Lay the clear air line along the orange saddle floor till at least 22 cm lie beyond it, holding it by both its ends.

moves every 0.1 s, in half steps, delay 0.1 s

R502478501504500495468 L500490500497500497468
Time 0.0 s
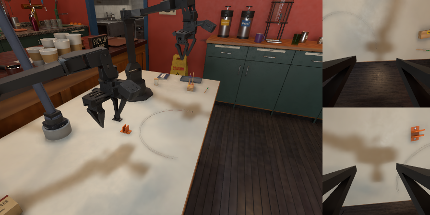C529 R460585373499600499546501589066 L527552450499600501547500588066

R509480499503498492500 L502500501499500497500
R522484497500496487500 L506514500
R539490492499492478500 L513534500498498499500
R558496490497488472500 L517554499
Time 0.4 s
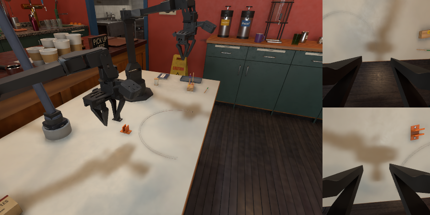C529 R461585373501600498545501589039 L527554450499600501547500588043

R572502486495484465500 L522566499498496499500
R580504481494484460500 L522574497499496497500
R585506480495482458500 L525576496499496497500
R588500483496482456500 L525578496499496497500
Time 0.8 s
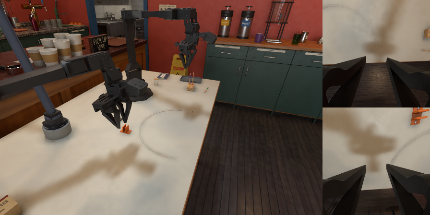C529 R471588371518598496537497593034 L530564449499600501545500589034

R587494485496482454500 L524580498498494499500
R587494487496482454500 L523580499498494499500
R584500488496482456500 L522580499498494499500
R580502487494482456500 L520582496499494497500
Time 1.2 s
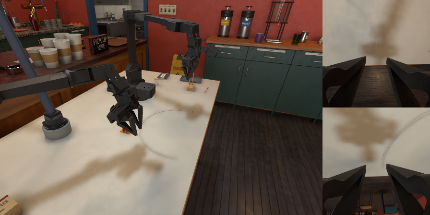C529 R485593369540592496525494597034 L534578449499600500543500590034

R578508486495482458500 L518582496499494497500
R578512488496484461500 L518580496
R577512490497486465500 L520580498499496497500
R578514495499490472500 L520580498499494497500
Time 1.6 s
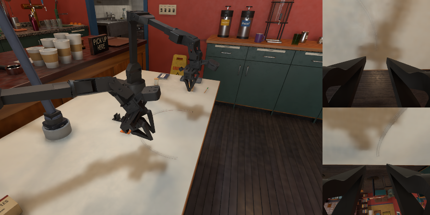C529 R497596368558581498514492599034 L536591448500600500541500591034

R571518496500492481500 L516576497
R563520502503496486500 L511570497
R550516502 L509558499498496499500
R535510501 L506544500
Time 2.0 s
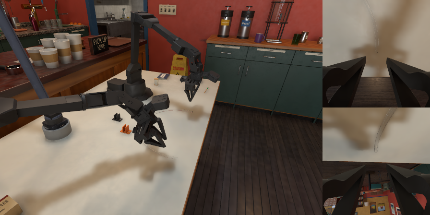C529 R506603367565576499510492599034 L539604447500600500539500592034

R525496502 L504528499
hold
hold
hold
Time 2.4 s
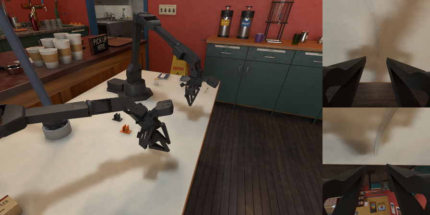C529 R509607367565576499510492599034 L539609448500600500538501592034

R509478503502500494496 L502502501499500497496
R511496504 L499518502
R516516503 L498536506496502499500
R521530505501502496500 L498550506
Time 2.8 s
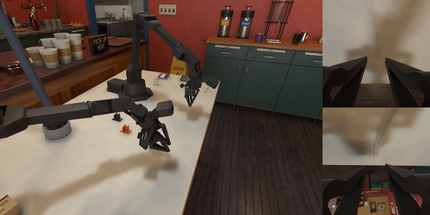C529 R509608367565576499510492599030 L539610448500600499538501592030

R527534503501502496496 L500552506496504501495
R525524500 L501542504
R522510497 L501528503
R518496498501500496500 L502516501
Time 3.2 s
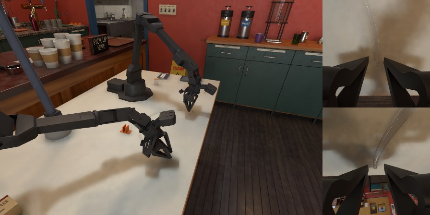C529 R511617368564576499511493599026 L538618449499600498540502591025

R515486499 L503508499
hold
hold
hold
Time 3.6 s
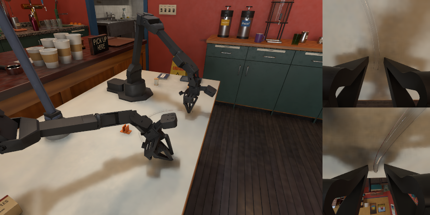C529 R512619368564576499510493599026 L538620449499600498540502591025

R509480499501502496474 L502498501498500499475
hold
hold
R508480501502500494500
hold
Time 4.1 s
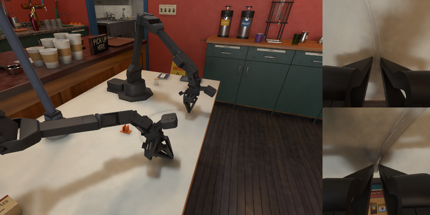C529 R512619367564577498511493599006 L538620448499600497540503591007

hold
hold
hold
R508436501504500495500 L511468499497500495500
R508396501505500491500 L516436495496500492500
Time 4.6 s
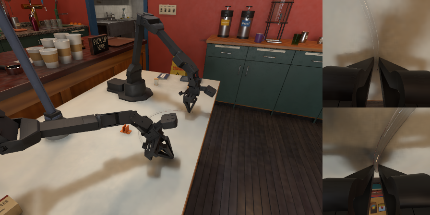C529 R513619367565576498511493599006 L538620448499600497540503591006

R498364493504502493500 L511398485
R490336486505504491500 L505368472495502490500
R475328473505508491500 L488364460497504491500
R461344459503512491500 L474374451496506492500
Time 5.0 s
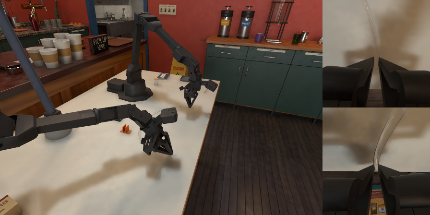C529 R511611366564577497511494599006 L538611447499600497540503592006

R444372445503516491500 L460398438496508494500
R432396437504516489500 L452424429496508494500
R430424438506514489500 L450456424496508494500
R434448446503512491500 L453480425496508494500
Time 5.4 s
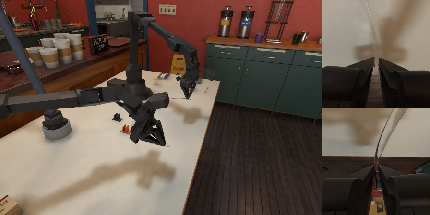C529 R503597359564577492520494598006 L532597440500600498543502590006

R445464456503510492500 L465494440
R458470467503506492500 L475502456497504497500
R474466483 L489504471
R489460494503500491500
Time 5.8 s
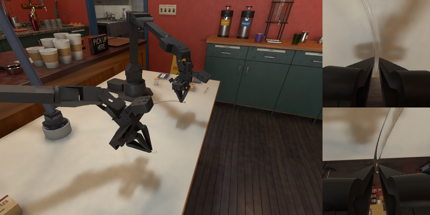C529 R493597350563577487527494596006 L524597430500600497546503589006

hold
hold
R499468502503498492500 L499504496
R496486501502498494500 L496518499499500497500
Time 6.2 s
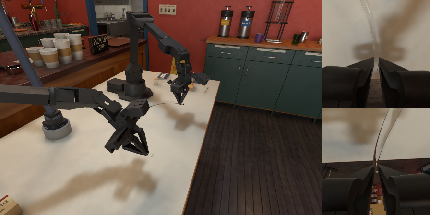C529 R491598349563576487528494596006 L523598429500600497546502589006

R496512501501500496500 L493538502
R495534503501500498500 L495552503
R499552504 L497560501
R503566505 L502566501
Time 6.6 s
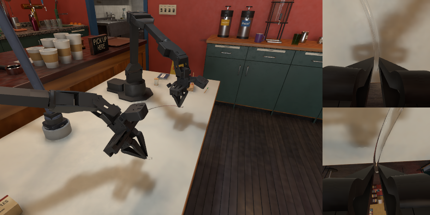C529 R490601348563576486528494596006 L522603429500600497546502589006

R505566504 L504568499
R508560503 L508566501
R508548501 L508558501
R508534501 L506546500
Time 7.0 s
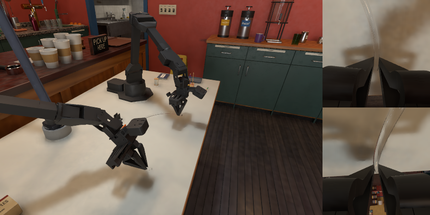C529 R490614348562577486528494596006 L522614429500600497546502589006

R507516498 L504530499
hold
hold
hold
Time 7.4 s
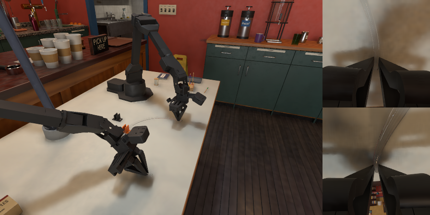C529 R490619349562577486528495596006 L523620429500600497546502589006

R506492500501500498514 L503502499500502500514
hold
hold
hold
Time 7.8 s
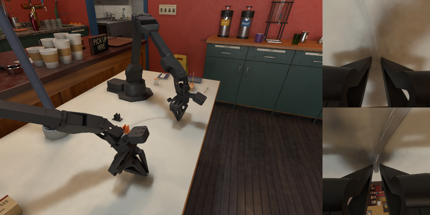C529 R490619349563577486527495596015 L524620431500600498547502588019

R506486494501502496512 L497498489497500497513
R508454494504502495500 L499472483495500496500
R510418491504502493517 L499442477492500493518
R498388487502502494500 L493408483
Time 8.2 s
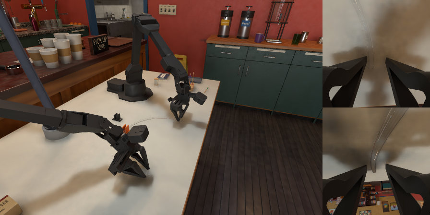C529 R490619350563577487527495596031 L524620431500600499547501588032

R485364482502502494526 L491376497492500493525
R466358482 L482372521495498496500
R452364480 L470380539
R449378481 L466398544497500497500
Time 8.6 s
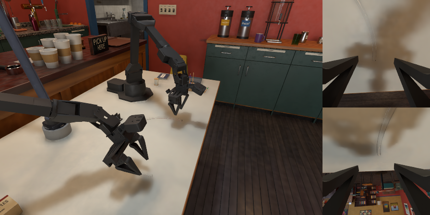C529 R488607347562577485527496596064 L521608432501600498547502588064

R452396486 L467420542
R467424491 L477448530
hold
R492460499
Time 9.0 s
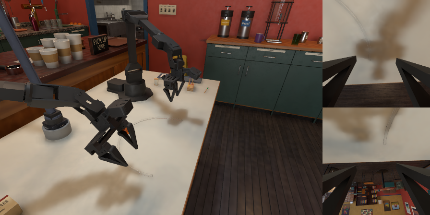C529 R480594343562577485528496596066 L516595438501600497547502588066

R497464501
hold
hold
hold
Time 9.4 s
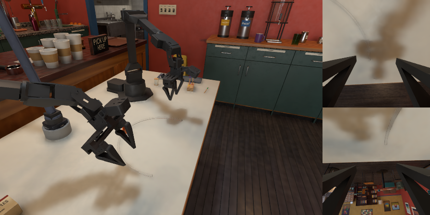C529 R479594343562577485528496596066 L516595438501600498547502588066

hold
hold
hold
hold
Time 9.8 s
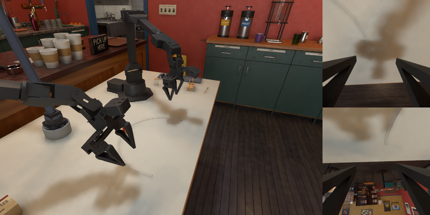C529 R479594343562577485528496596066 L516595438501600498547502588066

hold
hold
hold
hold
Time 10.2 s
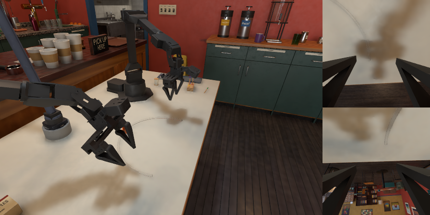C529 R479594343562577485528496596066 L516595438501600498547502588066

done
